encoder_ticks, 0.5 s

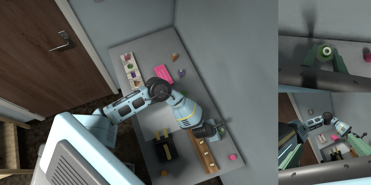R joints 75 31 -22 121 -64 65 -21, 379 -51 442, -15 99 -7, 99 15 -2, 110. L joints -60 139 47 84 -133 40 94, 663 367 42, 62 19 -76, 29 -96 -1, 35. Torso joints 439. Base. Camera 365 127 1171, -14 36 -92, 99 11 -11
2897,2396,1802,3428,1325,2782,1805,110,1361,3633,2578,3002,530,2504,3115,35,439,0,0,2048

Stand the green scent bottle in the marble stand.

2896,2396,1802,3429,1325,2782,1806,110,1393,3608,2573,3042,537,2523,3108,26,439,0,0,2048
